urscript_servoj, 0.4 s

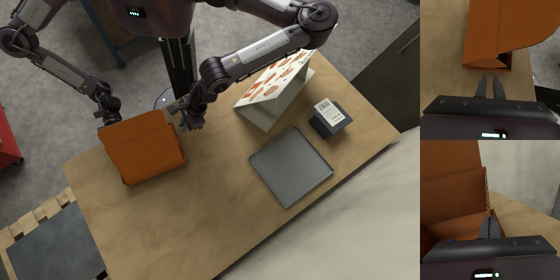R joints 60 43 -120 102 55 -28 65, 554 -77 985, 91 39 -15, 38 -92 -10, 2. L joints 100 65 -109 127 -55 -3 90, 427 150 1039, 22 -36 -91, -86 -52 0, 13. Torso joints 829. Base. Camera 713 288 1786, -32 -4 -95, -15 99 1
servoj([1.0427, 0.7540, -2.1017, 1.7732, 0.9657, -0.4870, 1.1421]) # right
rq_move(250) # right
servoj([1.7465, 1.1398, -1.8976, 2.2144, -0.9535, -0.0564, 1.5780]) # left
rq_move(224) # left
set_torso([0.829])
set_base([0.000, 0.000, 0.0000])

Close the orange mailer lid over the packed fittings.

servoj([1.0438, 0.7495, -2.1048, 1.7716, 0.9539, -0.4964, 1.1317]) # right
rq_move(255) # right
servoj([1.9756, 0.8755, -1.8413, 2.0458, -1.3041, 0.2506, 1.7296]) # left
rq_move(78) # left
set_torso([0.830])
set_base([0.000, 0.000, 0.0002])
